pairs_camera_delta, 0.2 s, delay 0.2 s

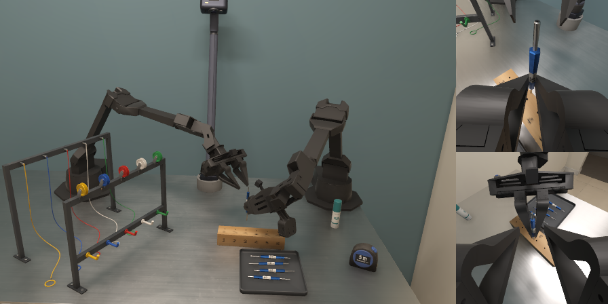R 39 97 1177, 52 80 -32, -73 22 -65, 33. L 59 166 1175, -56 35 75, 73 -20 65, 6. Camera 671, 3 -94 -34

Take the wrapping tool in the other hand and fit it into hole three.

R: position x=+12 y=+22 z=-11 rotation rx=-0.1 ry=-0.1 rz=-0.2 | L: grip=-6
